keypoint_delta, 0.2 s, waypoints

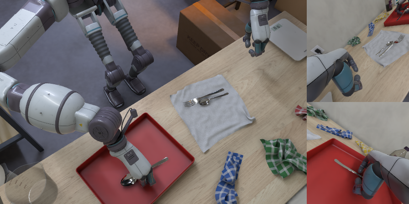R -43 932 248, 5 100 -7, 62 -9 -78, 9, tips 24 37 133, 26 79 135, 9 55 92. L 392 835 729, 0 100 -1, -28 1 96, 3, tips 24 -41 133, 27 -75 135, 9 -54 93. Base. Camera 1790, 0 87 50, 100 0 0

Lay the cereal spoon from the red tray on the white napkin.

R500500500503500496497500503t500502500i500498500m500500501 L500500500499500504501500496t500500500i500500500m500500499 B500500500
